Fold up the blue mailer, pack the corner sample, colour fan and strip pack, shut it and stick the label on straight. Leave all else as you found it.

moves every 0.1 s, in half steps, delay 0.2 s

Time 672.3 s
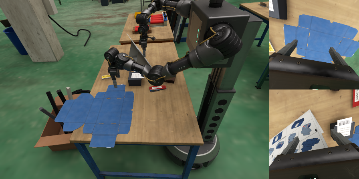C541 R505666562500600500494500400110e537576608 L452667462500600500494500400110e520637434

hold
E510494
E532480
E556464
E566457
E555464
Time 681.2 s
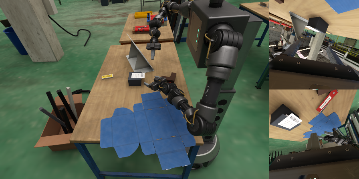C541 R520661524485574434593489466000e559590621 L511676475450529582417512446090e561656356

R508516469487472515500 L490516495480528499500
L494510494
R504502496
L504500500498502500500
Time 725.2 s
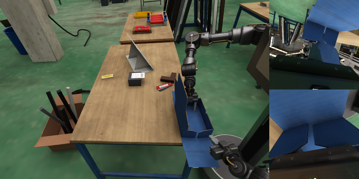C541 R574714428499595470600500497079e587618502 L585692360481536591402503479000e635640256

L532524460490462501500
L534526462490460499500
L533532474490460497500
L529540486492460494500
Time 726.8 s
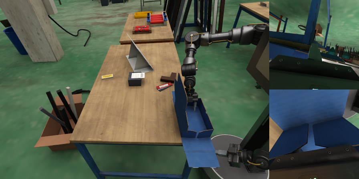C541 R574714428499595470600500497079e587618502 L591722356424550543451500413000e665667269

L496500500
hold
hold
hold
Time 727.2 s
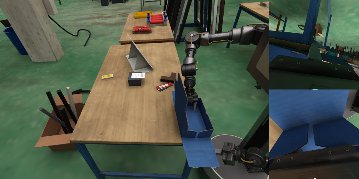C541 R574714428499595470600500497079e587618502 L587723357425550543451500413000e661669271

L496466498
L494432496500504500511
L492414504500518500500
L493422512500530502500
L489434517502538502500
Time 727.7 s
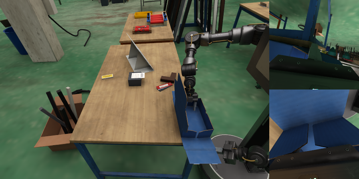C541 R574714428499595470600500497079e587618502 L587716357425550543450500413000e660666269

L485448515504542504522
L479458515504542504500
L481460515506542502500
L477454517506542502500
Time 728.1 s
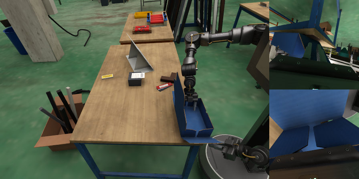C541 R574713428499595470600500496079e587618502 L585703360436548560431499427025e650654260

L475452517506540504533
L473452518506540504500
L475454519508542502500
L475458519508542502500
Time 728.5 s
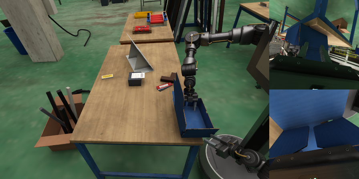C541 R574714428499595470600500497079e587618502 L581694362454545577414500449047e641644256

L475460523508540502513
L474462532508540502500e433490526
L476466541508540500500
L477478559508536500500
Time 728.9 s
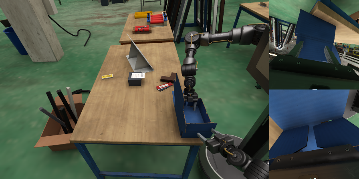C541 R574714428499595470600500497079e586618502 L577686366477540589403500475079e631640258

L480492575510530499500
L489518581512518499500
L494538578512506501500
L500552570514500499500
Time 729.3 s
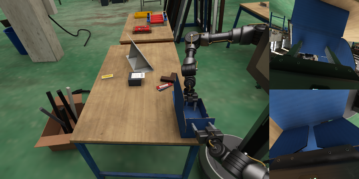C541 R574714428499595470600500497079e586618502 L573681377500534594400500500079e616642267

L501554560514498499500
L501552548512498499500
L500544538
L497532520490500501500
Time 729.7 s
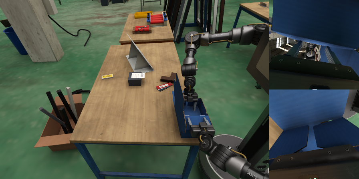C541 R574714428499595470600500497079e586618502 L572689390503525597400500504079e612652278

L496526506474500499500
L498524496464500500500
L498526494460500500500
L498528492460500502500
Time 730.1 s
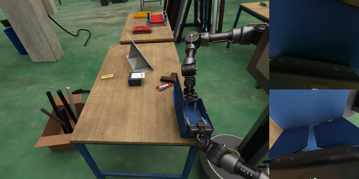C541 R574714428499595470600500497079e586618502 L573695395503529596400500503079e610655283

L500528492460500502500
L503530490460500500500
L503528488460500500500
L505526488460500500500
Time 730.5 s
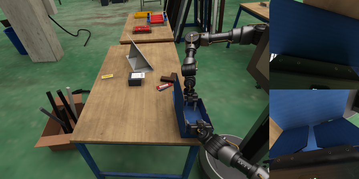C541 R574714428499595470600500497079e586618501 L573700394503553585400500503079e604650284

L507524486460500500500e458470528
L509524483462500500500
L507524484462500500500
L507522482460500500500
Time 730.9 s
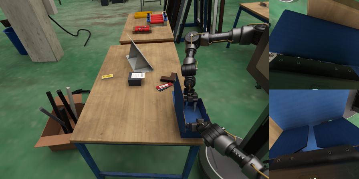C541 R574714428499595470600500497079e586618501 L575705392502574568400500503079e597646289

L507520482460500500500
L507518482460500500500
L507516486460500500500
L503512490460500500500e452464577
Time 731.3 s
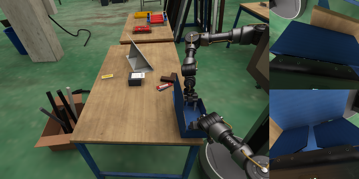C541 R574714428499595470600500497079e586618502 L576709388501589546400500503079e589641297

L502512494462500500500e453456583
L500516496472500502500e464460570
L500520500482500501500e477474553
L500522502488500499500e486488539
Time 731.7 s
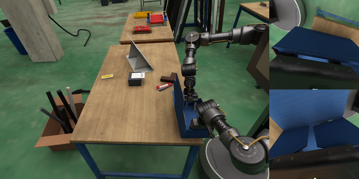C541 R574714428499595470600500497079e586618502 L578712386501598522400500503079e581634311

R500510500498500500460 L498522504490500499500e490494535
R500472496494500500460 L498520502
R502428494490500501460e504452528 L498520502
R508396504480504501460
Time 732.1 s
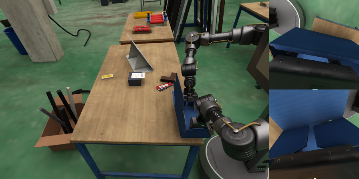C541 R574714428499595470600500497079e586618502 L578714386500599511400500503079e577630320

R521394519474508501460
R532416536468514502460
R537438548464518504468 L498520502500500500500
R539468558464522504500
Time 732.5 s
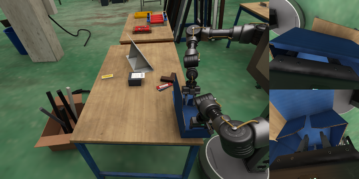C541 R576697429497592460600501494032e590609512 L578714386500599510400500503079e576629321

R540490564466524504500
R542504568468524506500
R542508566468526506500
R539518556474530507500e626532569
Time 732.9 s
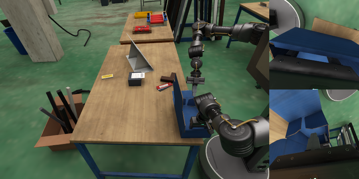C541 R584688439487580441598501480000e610613536 L578714386500600509400500503079e576629321

R539530546478534509500e611530550
R538536540482536509500
R536538542484536509500
R537538544484536509500
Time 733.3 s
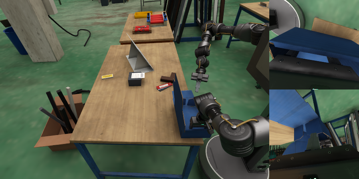C541 R593691451470567432592501461000e635619551 L578714386500600509400500503079e576629322

R536538542484538509500
R530540534486540507500
R523544525492540506500
R517548515496540504500
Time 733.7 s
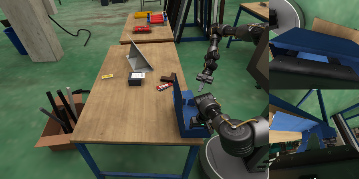C541 R601699459450558435579501439000e652625555 L578714386500600509400500503079e576629322

R513550511498540502500
R502554502498536502500
R488560493496532504500
R467566480496524504500e483590443
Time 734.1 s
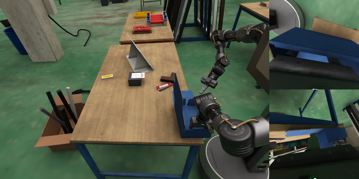C541 R605706463434554447563500422000e658638552 L578714386500600509400500503079e576629322

R450564471496518504500e471578442
R436542466e459552452
R434520464e458530464
R451504477
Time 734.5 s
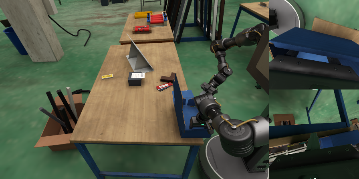C541 R601720460423551460546500411000e655655542 L578714386500600509400500503079e576629322

hold
R496502498500500500500
hold
hold
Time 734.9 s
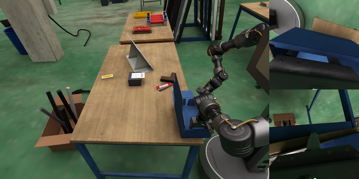C541 R592722455423550461544500410000e650659537 L578714386500600509400500503079e576629322

R494466502
R490432503500498500511
R482414495500484500500
R475422487500470500500
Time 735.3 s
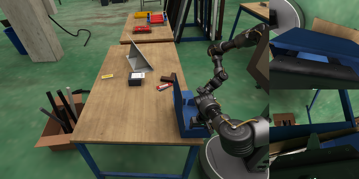C541 R592720455422550461544500410000e650658538 L578714386500600509400500503079e576629322

R475436485498462502500e464412540
R477450487496460504522 L500520502
R477458487496458504500
R479458487496458502500
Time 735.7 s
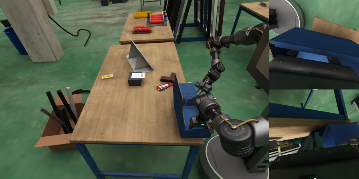C541 R590707454428550452555500417011e646645546 L578714386500600509400500502079e576629322

R477456485494458502500
R473452484492458502533
R471452484492460502500
R473452484492460502500
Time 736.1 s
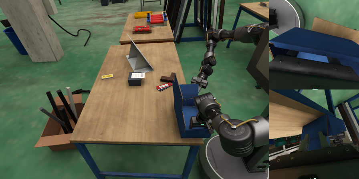C541 R586697451445546431578500438033e641631550 L578714386500600509400500502079e576629322

R473458482492458502500
R473462480492458502513
R470464472492460502500e441476477
R472466462492460502500e432482468
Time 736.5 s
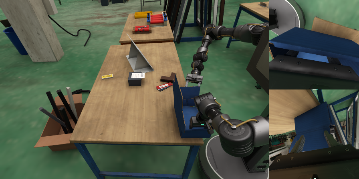C541 R581687448466541416593500462066e635624550 L578714386500600509400500503079e576629322

R473476443492464502500
R476492427490470501500
R483516419488482501500
R488538423488494501500
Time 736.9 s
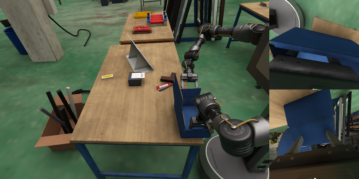C541 R576681441489536407599500488079e623621544 L578714386500600509400500503079e576629322

R494552432486500501500
R495556440484502499500
R495552452488502499500
R496544462494502500500
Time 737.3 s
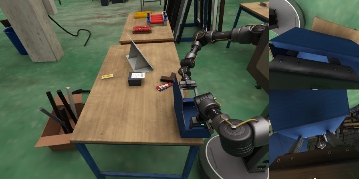C541 R574686426497528404600500497079e613631533 L578714386500600509400500503079e576629322

R497534480510502499500e483502481
R498528496528502498500
R496524504538500498500
R498528508542500498500
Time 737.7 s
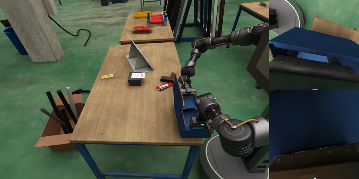C541 R574694418497524403600500497079e610639526 L578714386500600509400500503079e576629322

R498530508542500498500
R501530510542500498500
R503530510542500498500
R505530512542500498500
